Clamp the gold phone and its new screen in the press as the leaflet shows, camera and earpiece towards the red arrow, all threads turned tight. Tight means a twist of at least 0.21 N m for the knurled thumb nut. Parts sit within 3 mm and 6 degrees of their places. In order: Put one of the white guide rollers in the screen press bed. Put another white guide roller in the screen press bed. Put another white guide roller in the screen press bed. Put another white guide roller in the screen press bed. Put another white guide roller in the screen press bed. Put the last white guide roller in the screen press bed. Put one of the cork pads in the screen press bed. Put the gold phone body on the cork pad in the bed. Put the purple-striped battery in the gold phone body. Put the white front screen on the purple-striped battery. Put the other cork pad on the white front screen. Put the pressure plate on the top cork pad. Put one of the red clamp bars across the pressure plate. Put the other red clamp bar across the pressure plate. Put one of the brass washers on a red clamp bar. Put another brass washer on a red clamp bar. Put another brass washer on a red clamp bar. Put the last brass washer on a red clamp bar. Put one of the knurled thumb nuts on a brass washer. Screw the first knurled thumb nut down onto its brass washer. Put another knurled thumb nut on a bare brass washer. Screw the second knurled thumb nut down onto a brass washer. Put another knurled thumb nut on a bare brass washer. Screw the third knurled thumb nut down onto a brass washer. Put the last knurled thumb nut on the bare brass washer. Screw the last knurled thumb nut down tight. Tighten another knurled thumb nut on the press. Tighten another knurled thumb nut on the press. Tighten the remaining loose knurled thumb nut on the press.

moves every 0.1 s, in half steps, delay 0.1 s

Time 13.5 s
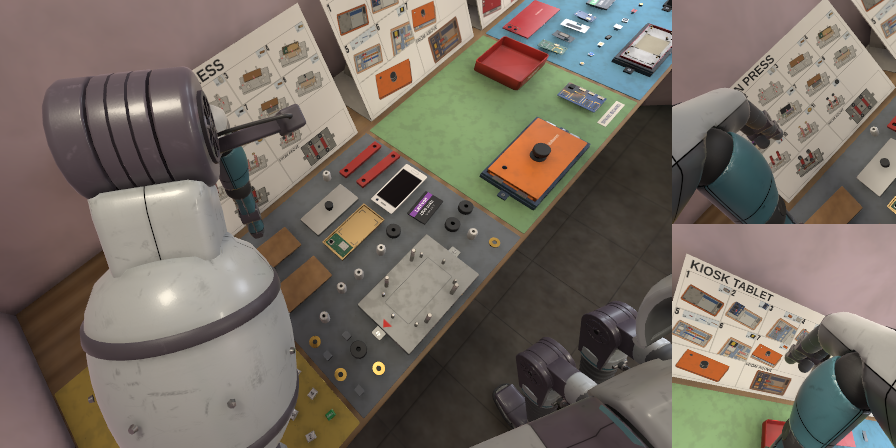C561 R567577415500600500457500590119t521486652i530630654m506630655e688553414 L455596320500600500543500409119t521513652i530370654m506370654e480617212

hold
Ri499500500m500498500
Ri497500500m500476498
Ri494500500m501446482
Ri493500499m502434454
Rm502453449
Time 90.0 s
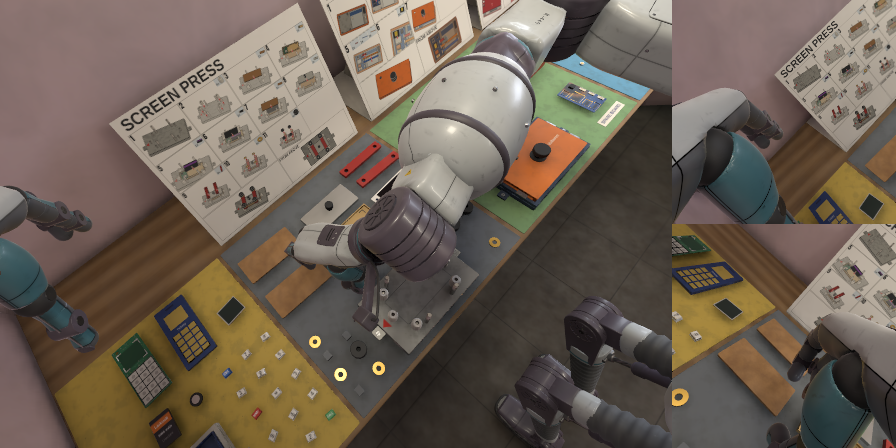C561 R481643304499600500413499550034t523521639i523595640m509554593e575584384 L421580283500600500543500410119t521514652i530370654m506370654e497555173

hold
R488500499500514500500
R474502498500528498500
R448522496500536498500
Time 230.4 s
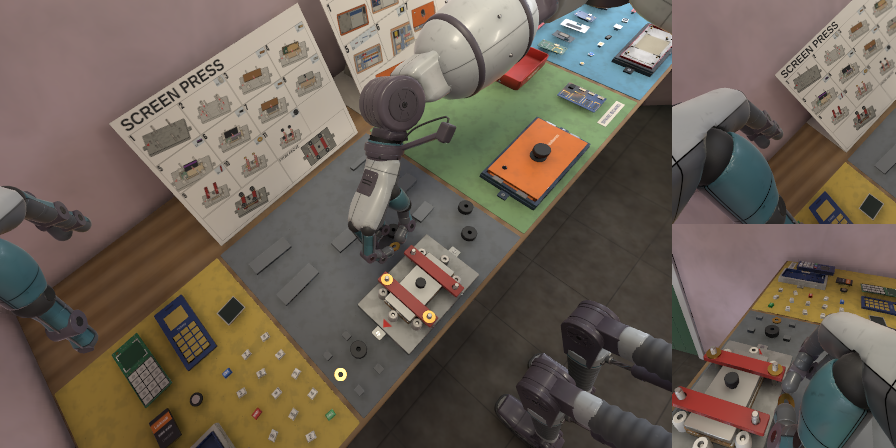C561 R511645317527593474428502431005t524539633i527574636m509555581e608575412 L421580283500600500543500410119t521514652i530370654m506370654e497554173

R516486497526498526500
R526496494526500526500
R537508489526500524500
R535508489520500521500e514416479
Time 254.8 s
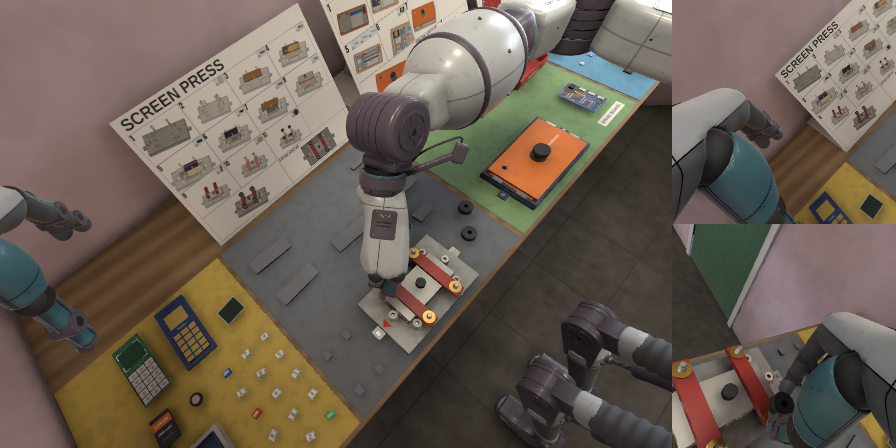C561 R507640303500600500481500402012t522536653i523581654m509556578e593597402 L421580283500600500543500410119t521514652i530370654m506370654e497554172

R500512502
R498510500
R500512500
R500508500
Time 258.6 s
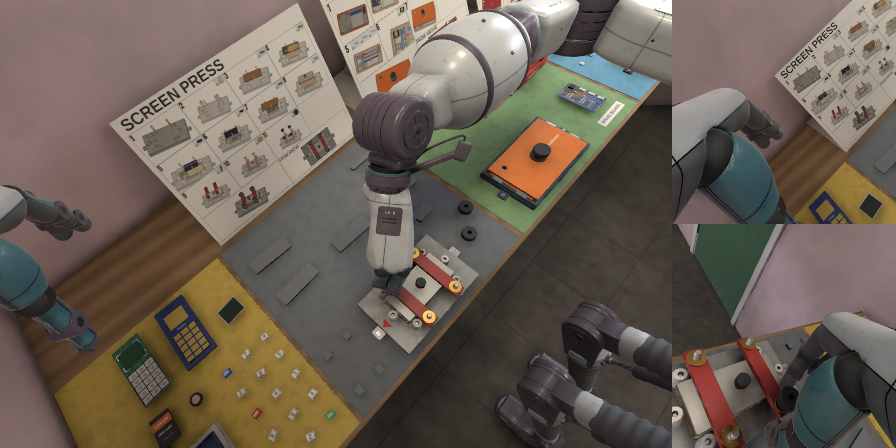C561 R507643306500600501481501402024t521529653i523593656m509554592e595599404 L421580282499600500543500410119t521514652i530370654m506370654e498554172

R473502534i499494499
R497500536i500494499
R518498531i500495499e526498520
R534500519e530494524
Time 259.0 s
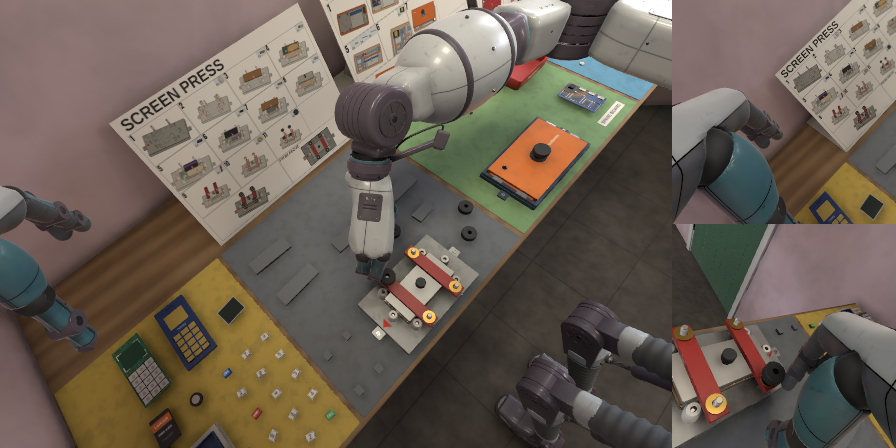C561 R503643314499600500480500402023t521529653i522590655m509554592e596600404 L421580283500600500543500410119t521514652i530370654m506370654e497554172

R546500504i500495499
R553502488
R544502472
R525504464i498506501
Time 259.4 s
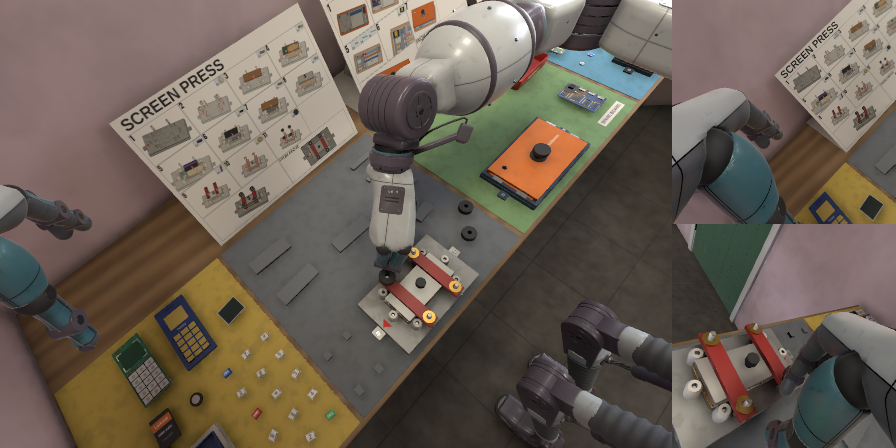C561 R511643314499600500480500402019t521529653i523582653m509554592e601599408 L421580283500600500543500410119t521514652i530370654m506370654e497554173

R503502466i498505501
R484500473i499504501e477492484
R467500483i499504501
R454500496i498505501
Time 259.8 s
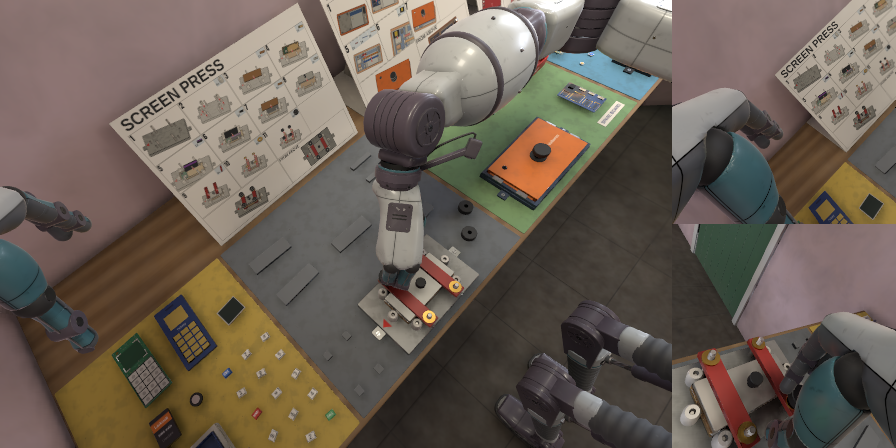C561 R512643307500600501481501402020t521529653i523585654m509554592e598599406 L421580283500600500543500410119t521514652i530370654m506370654e497554172

R445500512
R454502526
R473502534i500494499
R495500535i500494499e513496511
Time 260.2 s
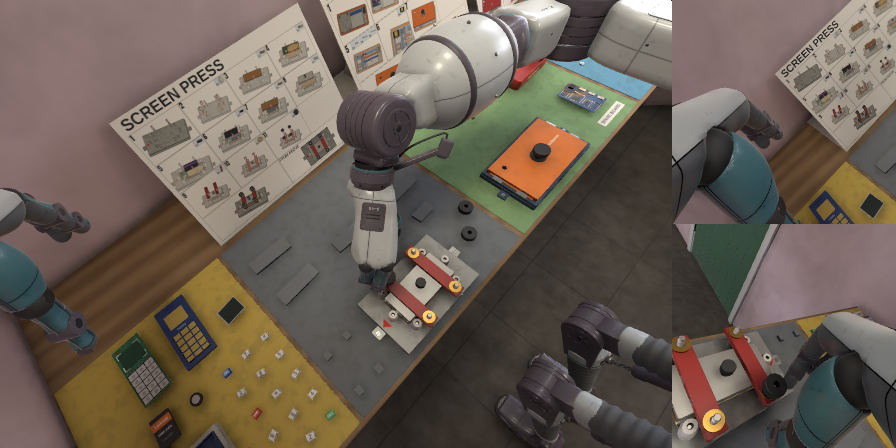C561 R502643310500600500481500402023t521529653i522591655m509554592e593600402 L421580283500600500543500410119t521514652i530370654m506370654e497554172

R518498529i500495499
R534500519i499495499
R549502506i500495499
R553502488
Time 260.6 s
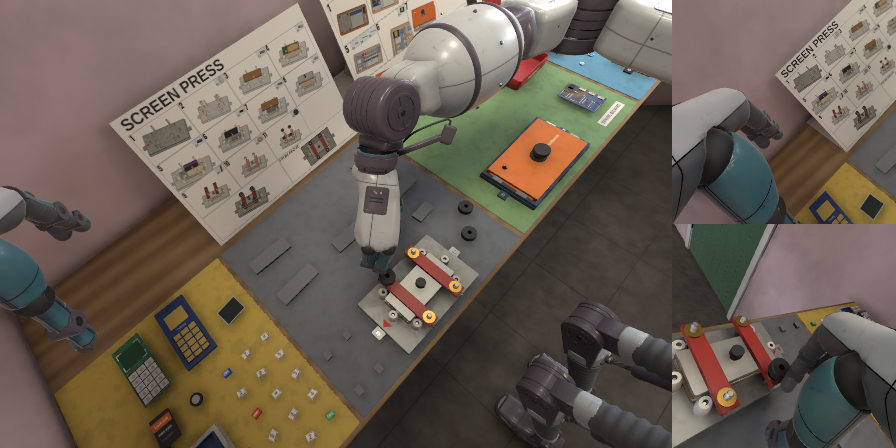C561 R506643315499600501479500402020t521529653i523584654m509554592e597600405 L421580283500600500543500410119t521514652i530370654m506370654e497554172

R544502472e513496509
R525502464i498506501
R503502466i498505501
R484502473i498504501
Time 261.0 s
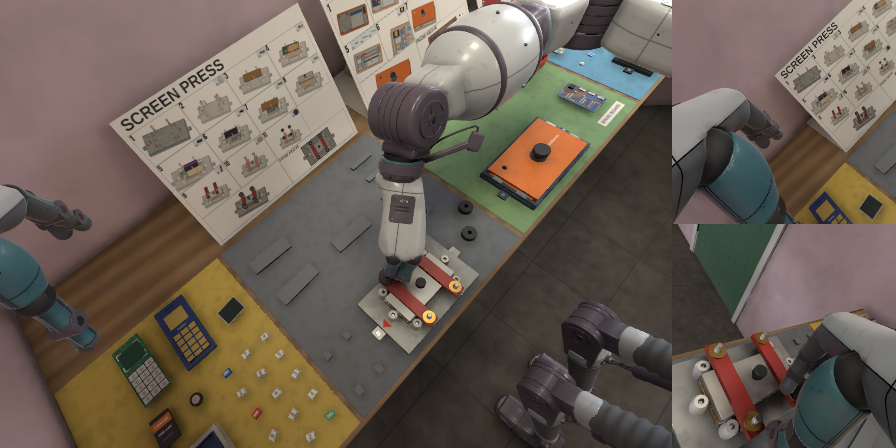C561 R513643310499600501480501402020t521529653i523584654m509554592e601599408 L421580283500600500543500410119t521514652i530370654m506370654e498554172

R467500483
R454498496i498505501
R445500512i498503500e476498482
R452504526e485494489
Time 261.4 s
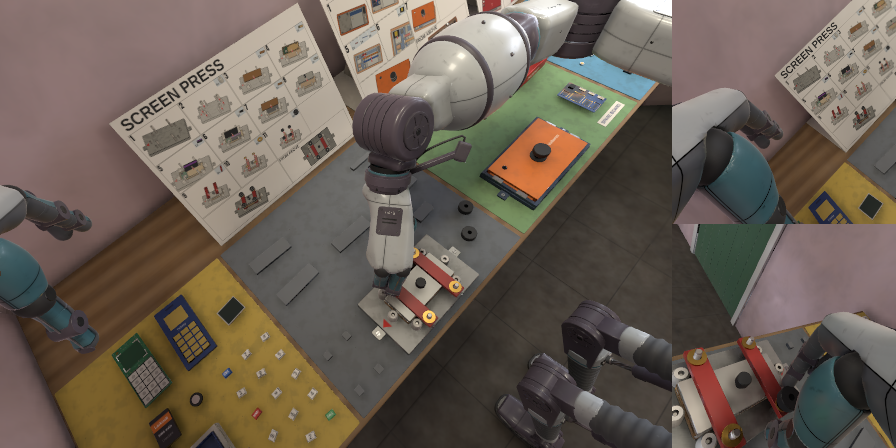C561 R507643306500600501482501402025t521529653i521594656m509554592e595600403 L422580282499600500543500410119t521514652i530370654m506370654e498554172

R473502534i500494499
R495500535i500494499
R518498531i500495499
R534500519
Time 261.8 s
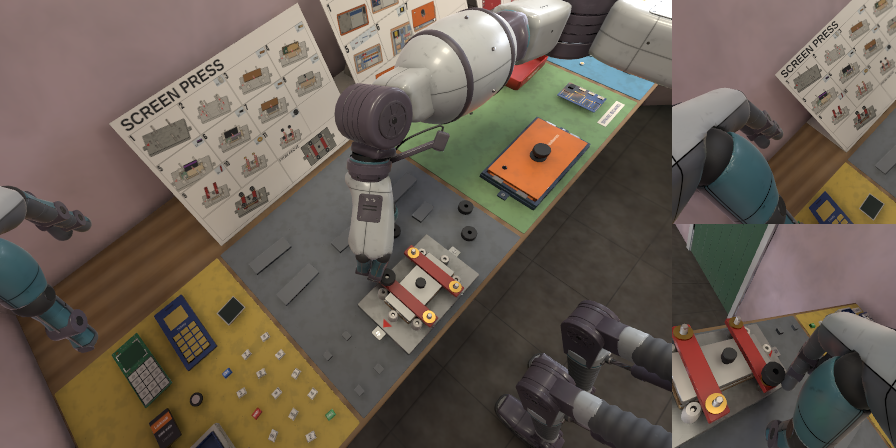C561 R503643313499600500481500402023t521529653i522590655m509554592e594600403 L421580283500600500543500410119t521514652i530370654m506370654e497554172

R547500506i500495499
R553502488
R546502472i499504501e513496509
R527504464i498506501e496490498
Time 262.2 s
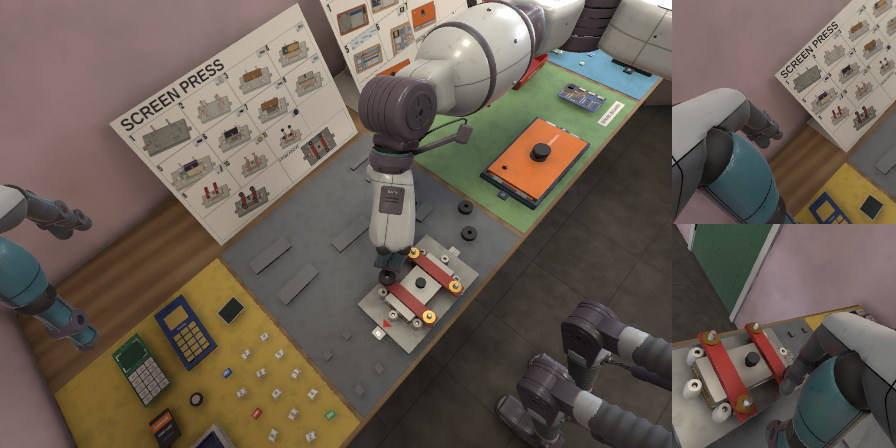C561 R511643314499600500480500402019t521529653i523581653m509554592e601600408 L421580283500600500543500410119t521514652i530370654m506370654e497554173

R501502466i498505501
R482502473i499503500
R467500483
R461500493i499503501
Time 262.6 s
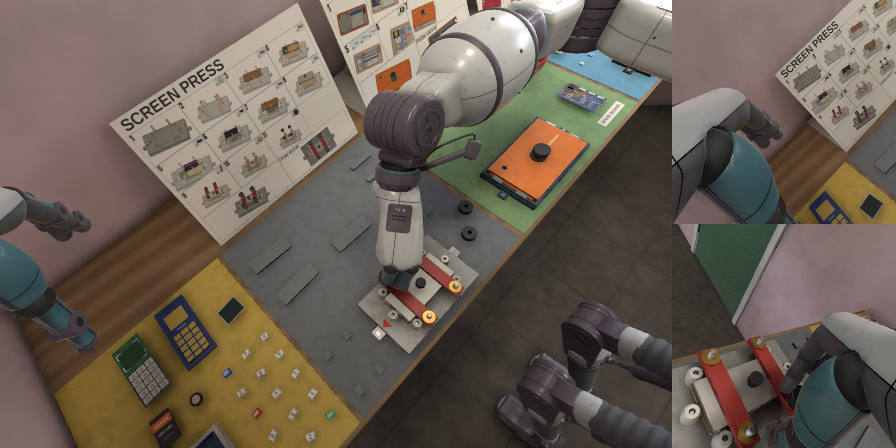C561 R512644307500600501481501402021t521529653i523586654m509554592e598599406 L421580283500600500543500410119t521514652i530370654m506370654e497554172

R470500500
Ri499496500
Ri500494499
Ri500493499
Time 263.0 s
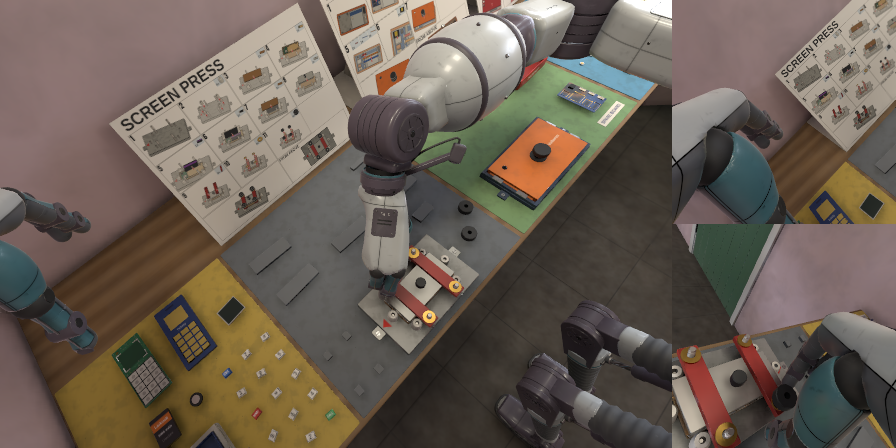C561 R507643306500600501481500402024t521529653i522592656m509554592e594600403 L421580283500600500543500410119t521514652i530370654m506370654e497554172

Ri500492499
R493500509i500491499
R479502516502502500500i501490498
R470502524i501489498
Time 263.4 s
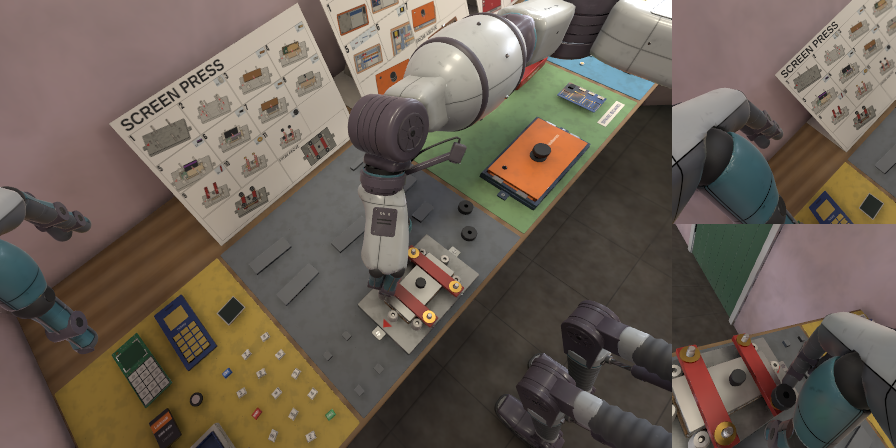C561 R506643306499600501481501402024t521529653i521593656m509554592e594600403 L421580283500600500543500410119t521514652i530370654m506370654e497554172

R472502530i501488498e496494496
R487502533i501488498
R503500532i501491498
R518500527i500495499
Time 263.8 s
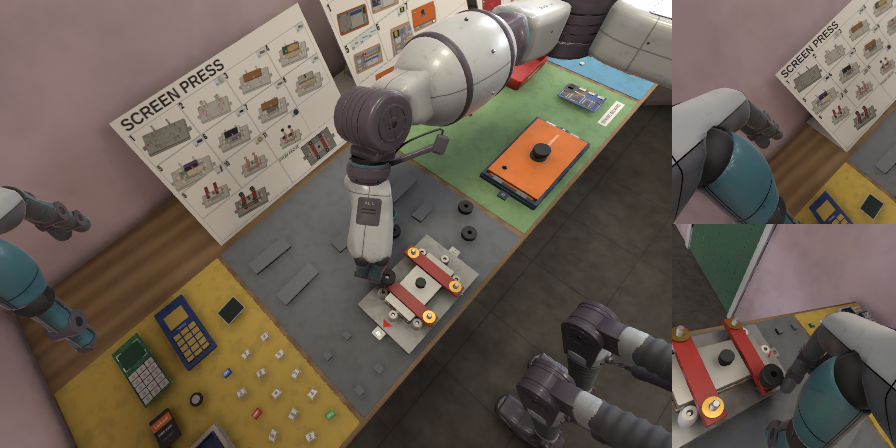C561 R502644312500600501480501402019t521529653i523582654m509554592e594599402 L421580283500600500543500410119t521514652i530370654m506370654e497554172

R528500518i499499500
R535500509i499504501
R540502497i499507501
R535502491i498508502e519496515
